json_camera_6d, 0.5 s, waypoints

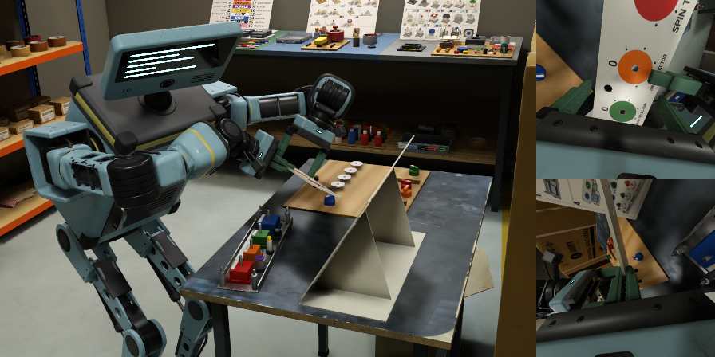R 53 -27 1690, 77 35 53, -46 88 9, 4. L 73 -38 1742, -47 88 9, -76 -35 -54, 110. Base. Camera 776, -4 -93 -37
{"right": {"position": [0.053, -0.027, 1.690], "rotation": [0.430, 0.317, -0.845, -0.465, 0.880, 0.094], "gripper": 0.004}, "left": {"position": [0.073, -0.038, 1.742], "rotation": [0.441, 0.321, -0.838, -0.765, -0.355, -0.538], "gripper": 0.110}, "base": [0.000, 0.000, 0.000]}

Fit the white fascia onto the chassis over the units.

{"right": {"position": [0.052, -0.028, 1.690], "rotation": [0.430, 0.318, -0.845, -0.463, 0.881, 0.096], "gripper": 0.000}, "left": {"position": [0.067, -0.028, 1.743], "rotation": [0.439, 0.321, -0.839, -0.766, -0.354, -0.537], "gripper": 0.110}, "base": [0.000, 0.000, 0.000]}
